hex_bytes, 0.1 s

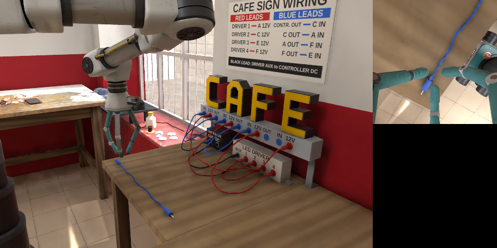R -211 376 879, 1 100 0, -83 0 -56, 24, tips 0 -18 200, 16 9 200, -16 9 199. Base. Camera 433, 0 30 95, 100 0 0

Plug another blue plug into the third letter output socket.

7F580482D800800800DD1800800800800800800800800800800800800
